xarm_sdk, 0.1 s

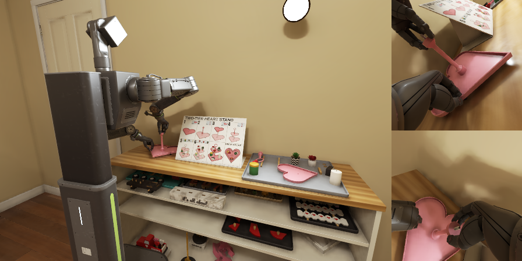R 521 -23 148, -15 3 -99, 98 -10 -15, 24, tips 12 21 104, 20 58 105, 6 58 105, -8 35 48, -18 34 44. L 502 64 23, 15 -13 -98, -58 79 -19, 0, tips 11 -35 103, 16 -44 105, 5 -44 104, -9 -36 47, -18 -35 43. Base. Camera -690 -647 463, 93 29 -22, 29 -96 -2
right.set_servo_cartesian([520.6, -23.4, 147.7, -171.1, -0.6, 84.1])
right.set_gripper_position(256)
right.move_thumb(11.7, 20.8, 104.5)
right.move_index(20.3, 57.6, 104.9)
right.move_middle(5.5, 57.7, 104.7)
right.move_ring(-8.2, 34.9, 47.9)
right.move_little(-18.0, 33.9, 43.7)
left.set_servo_cartesian([502.3, 63.6, 23.4, -168.7, 2.4, -143.4])
left.set_gripper_position(0)
left.move_thumb(10.7, -35.3, 103.5)
left.move_index(16.3, -44.4, 104.6)
left.move_middle(5.4, -44.3, 103.9)
left.move_ring(-8.8, -36.3, 47.2)
left.move_little(-18.4, -35.2, 42.8)
base.move(0.0, 0.0, 0.0)

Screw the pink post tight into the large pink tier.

right.set_servo_cartesian([521.3, -23.2, 147.9, -171.7, 0.1, 46.1])
right.set_gripper_position(97)
right.move_thumb(15.8, 32.8, 101.5)
right.move_index(19.2, 51.4, 103.4)
right.move_middle(5.4, 52.3, 103.0)
right.move_ring(-8.3, 35.4, 47.3)
right.move_little(-17.7, 34.0, 43.7)
left.set_servo_cartesian([502.5, 63.9, 22.0, -168.8, 2.6, -143.3])
left.move_thumb(16.2, -70.0, 80.8)
left.move_index(17.3, -32.4, 99.6)
left.move_middle(2.3, -23.0, 87.2)
left.move_ring(-8.9, -36.5, 47.1)
left.move_little(-18.0, -34.8, 43.2)
